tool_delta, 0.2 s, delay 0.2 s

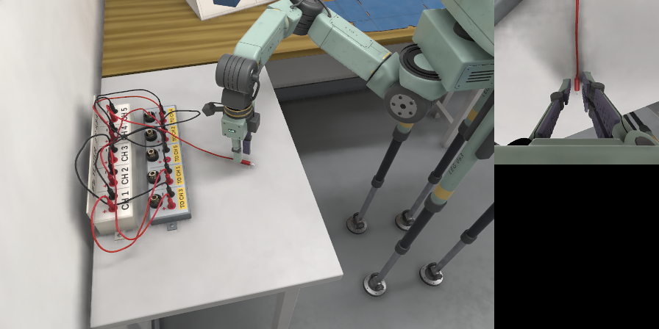R -21 727 606, 0 100 1, 33 -1 94, 20. Base. Camera 772, 0 79 61, 100 0 0

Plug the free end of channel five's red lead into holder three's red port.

R499501522501500500500 B500500500
